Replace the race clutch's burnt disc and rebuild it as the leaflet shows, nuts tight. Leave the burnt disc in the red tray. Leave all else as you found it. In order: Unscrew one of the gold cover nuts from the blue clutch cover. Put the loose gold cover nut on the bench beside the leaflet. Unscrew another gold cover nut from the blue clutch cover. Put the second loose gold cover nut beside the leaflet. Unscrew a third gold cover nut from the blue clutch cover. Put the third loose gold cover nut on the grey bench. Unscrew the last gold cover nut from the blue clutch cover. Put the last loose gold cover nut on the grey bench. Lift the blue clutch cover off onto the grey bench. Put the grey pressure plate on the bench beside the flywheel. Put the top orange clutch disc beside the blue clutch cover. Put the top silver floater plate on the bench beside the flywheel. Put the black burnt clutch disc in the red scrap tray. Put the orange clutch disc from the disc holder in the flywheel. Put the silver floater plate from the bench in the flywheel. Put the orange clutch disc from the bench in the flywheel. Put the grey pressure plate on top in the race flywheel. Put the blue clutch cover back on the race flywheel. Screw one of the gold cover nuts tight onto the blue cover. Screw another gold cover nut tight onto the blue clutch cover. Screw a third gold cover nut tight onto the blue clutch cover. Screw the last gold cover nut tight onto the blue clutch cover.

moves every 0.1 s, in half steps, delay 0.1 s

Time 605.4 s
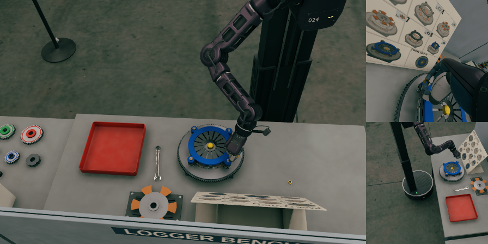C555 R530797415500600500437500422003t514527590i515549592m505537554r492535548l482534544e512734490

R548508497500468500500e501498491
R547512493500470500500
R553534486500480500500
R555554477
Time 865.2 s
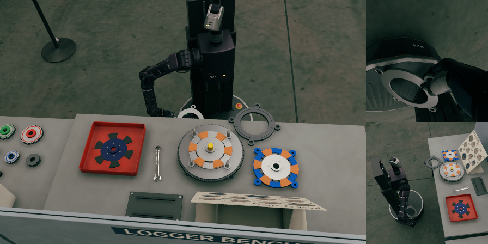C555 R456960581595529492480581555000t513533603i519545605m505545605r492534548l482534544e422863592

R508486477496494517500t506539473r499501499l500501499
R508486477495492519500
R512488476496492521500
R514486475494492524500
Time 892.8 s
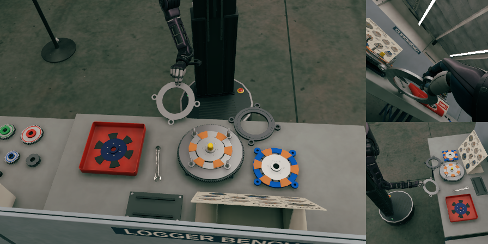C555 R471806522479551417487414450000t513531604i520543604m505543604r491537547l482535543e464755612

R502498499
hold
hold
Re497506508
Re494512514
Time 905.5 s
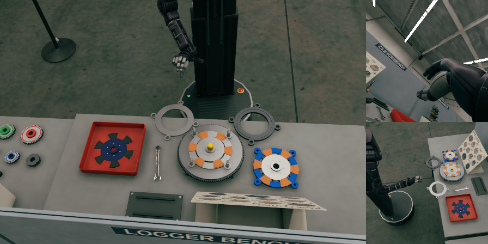C555 R474787524475522406495402479037t512515605i520564605m505564605r492534555l482533550e460765621

R503460501e501454497
R502472499e505460493
R502484499e504474494
Re501490497
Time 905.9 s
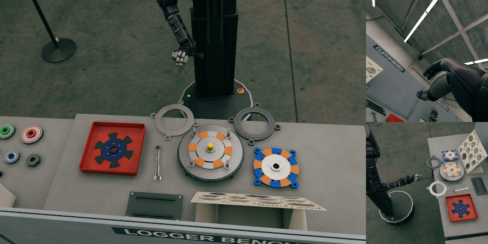C555 R474781524475522406495402479037t512515605i520564605m505564605r492534555l482533550e460758621

hold
hold
hold
R504500503502500499500t500499500i500501500m500501500
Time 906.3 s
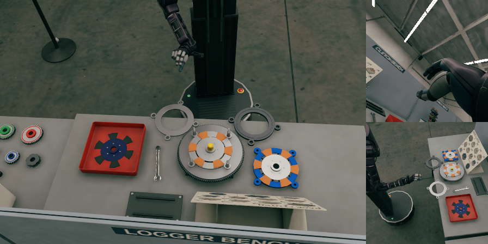C555 R474780524475522406495402479037t512515605i520564605m505564605r492534555l482533550e460757621

R503506516513500496500t500494500i500506500m500506500
R503512534529500490500
R503516547537500489500
R505516551539500488500
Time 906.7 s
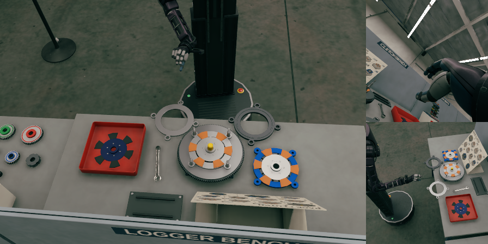C555 R475783530477537410490407464047t512509605i520569605m505569605r492534555l482533550e459755629

R506516548539500490500
R507516546541500489500e514478571
R504518545540500487500
R505518547539502488500
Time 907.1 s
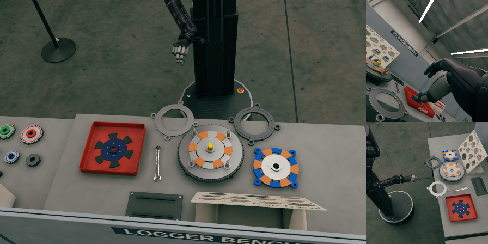C555 R475786538480559421484419444048t512509605i520570605m505570605r492534555l482533550e460752639

R505518547539502488500
R504516545539500488500e513478545
R503518543539500488500e497480535
R503518543539500490500e480480523
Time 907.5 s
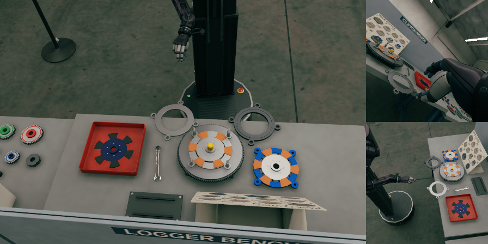C555 R476790548486578439477438425048t512509605i520570605m505570605r492534555l482533550e464748650

R503520543541500489500
R506520544541500489500
R506522544540500487500
R506522544540500487500
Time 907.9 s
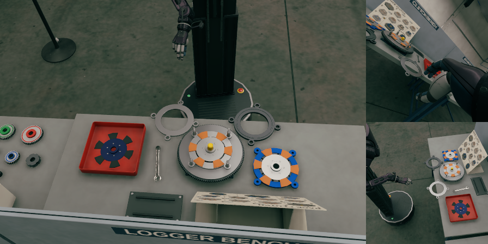C555 R477795557492592462473461412048t512509605i520570605m505570605r492534555l482533550e459744653

R504522545541500489500
R503522543541500489500
R503522543541502489500
R505522542540502487500
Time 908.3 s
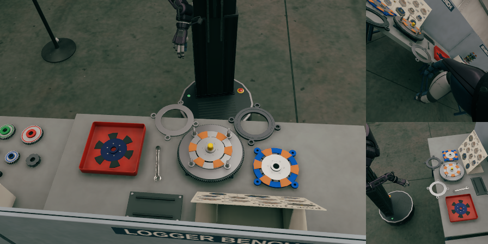C555 R477800568501600491470491405048t512509605i520570605m505570605r492534555l482533550e449742651

R506522544540500487500
R505522542540500487500
R503524543541500489500
R501522539539500490500e471498472
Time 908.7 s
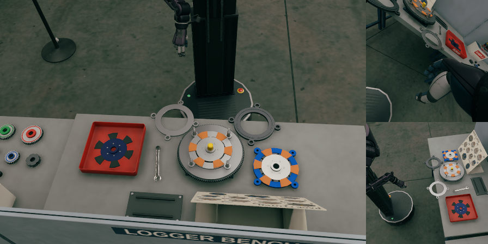C555 R478804578510598517470519406048t512509605i520570605m505570605r492534555l482533550e444741647

R501514526526500494500e479498479
R503504510512500497500
hold
hold
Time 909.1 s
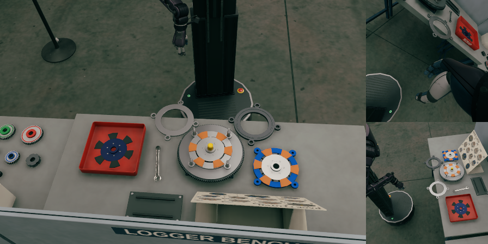C555 R479806582513595528471531409048t512509605i520570605m505570605r492534555l482533550e442740645

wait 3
R501500497
hold
hold
Ri500501500m500499500
Rt500495501i498506501m499491498
Rt500489500i496513500m499476484
Rt500484499i494516499m500471468
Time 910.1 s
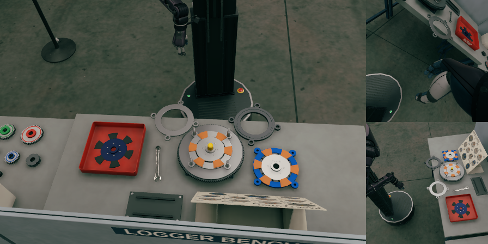C555 R478806581513595528471531409050t512506605i519574606m505565604r492534555l482533550e442740645

Rt500485498i494513498m501477465
Rm501490476
hold
Rm500499494
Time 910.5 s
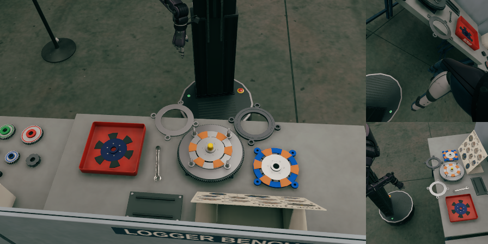C555 R478806581513595528471531409059t512491604i513588604m505537569r492534555l482533550e442740645

hold
Rm500500497
B504499500
B512497502
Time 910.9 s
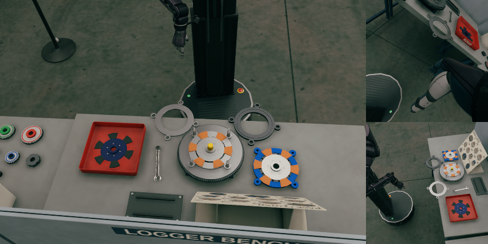C555 R478806581513595528471531409061t512489603i512589604m505536563r492534555l482533550e441740644

B523494504
B534491505
B544488506
R501502493 B552486507
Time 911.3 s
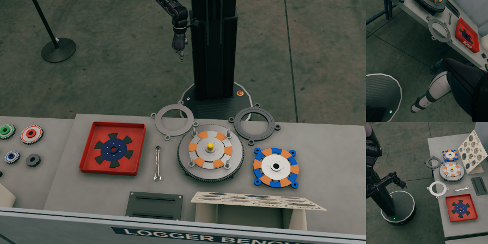C555 R477806573513595528472530409061t512489603i512589604m505537563r492534555l482533550e440741635

B560484508
B564484509
B567483510
B566483510
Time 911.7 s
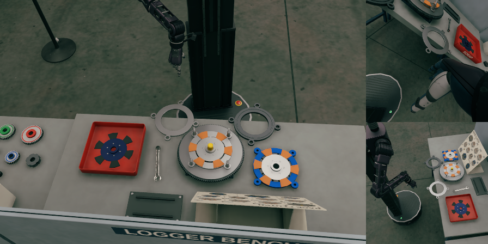C555 R474806547512595528474531408061t512489603i512589604m505537563r492534555l482533550e435741609

B565483509
B562484509
B557485508
B550487507
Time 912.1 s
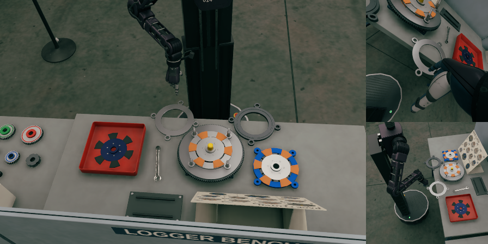C555 R471806515511595529477531408061t512489603i512589604m505537563r492534555l482533550e430740573

B540490506
B530492505
B519495503
B508498501
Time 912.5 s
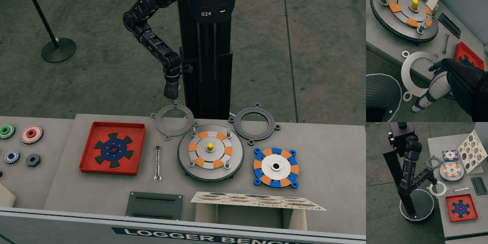C555 R470806497511595530479531407061t512489603i512589604m505537563r492534555l482533550e428741558

hold
hold
B500500500
hold
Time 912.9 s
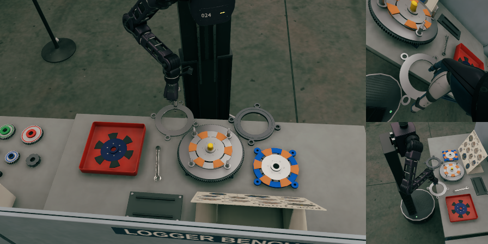C555 R470806498511595529479531407061t512489603i512589604m505537563r492534555l482533550e428741557

hold
hold
hold
hold
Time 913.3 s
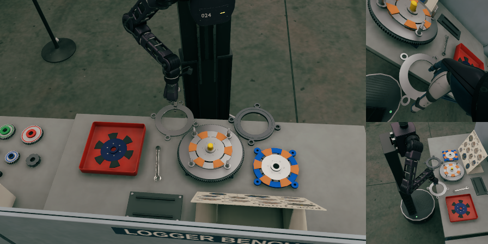C555 R470806497511595529479531407061t512489603i512589604m505537563r492534555l482533550e428740557

hold
hold
hold
hold
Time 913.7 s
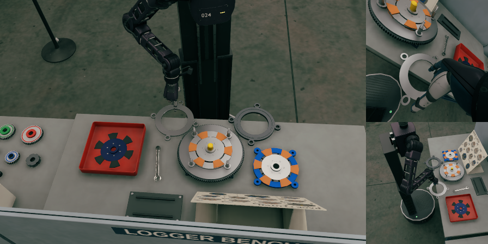C555 R470806497511595529479531407061t512489603i512589604m505537563r492534555l482533550e428740557

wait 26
R508538503504498500500
R512570508508496499500
R511564506
hold
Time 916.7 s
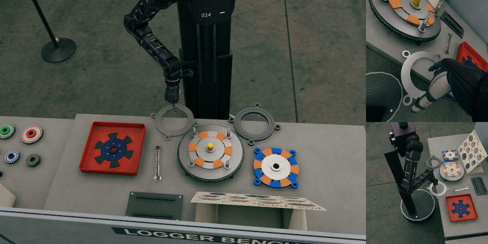C555 R471814498511594532480534408061t512489603i512589604m505537563r492534555l482533550e431743556

hold
hold
hold
Rt501495498i506496501m500496504r500497505l501499496
Rt501490496i506488503m500500507r500501509
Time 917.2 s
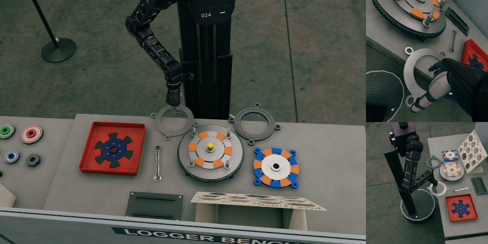C555 R471816498511594533481534408061t512489603i513589604m505537563r492534555l482533550e431743556

Ri505479504m499503510r499503511
Ri502479502m499504511r499504511
Ri500480500r499503509
Ri499480498m500501507r500502508
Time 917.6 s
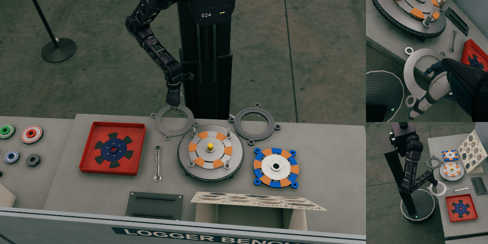C555 R471816498511594533481534408059t513480600i519567608m504538575r491535569l483532546e431743556

Ri499485498m500500506r500501507
Rm500500506r500500506
Rm500500506r500500506
Rm500501506r500501506
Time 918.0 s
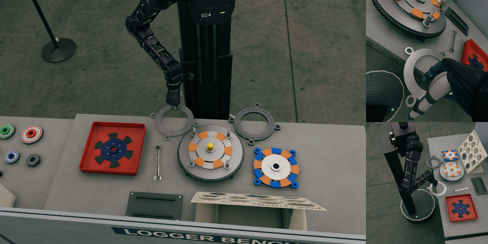C555 R471816498511594533481534408051t513480599i518550606m504538583r491537577l483532546e431743556

Rm500501506r500501506
Rm500502506r500501506
Rm500502506r500502506
Rm500502506r500502506
